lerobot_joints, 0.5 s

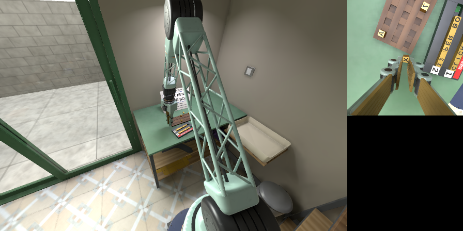R joints 12 47 106 0 26 -118, 772 -157 63, 0 0 -100, -96 -27 0, 13. Torso joints 144. Base. Camera 55 171 804, 68 -35 -64, -46 -89 0
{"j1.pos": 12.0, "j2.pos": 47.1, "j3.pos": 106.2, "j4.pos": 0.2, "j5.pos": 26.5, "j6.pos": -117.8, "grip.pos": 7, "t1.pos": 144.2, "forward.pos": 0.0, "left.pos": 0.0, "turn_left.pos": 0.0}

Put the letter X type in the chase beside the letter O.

{"j1.pos": 14.6, "j2.pos": 45.3, "j3.pos": 107.0, "j4.pos": 0.3, "j5.pos": 27.5, "j6.pos": -83.9, "grip.pos": 0, "t1.pos": 144.2, "forward.pos": -0.1, "left.pos": 0.0, "turn_left.pos": 0.0}
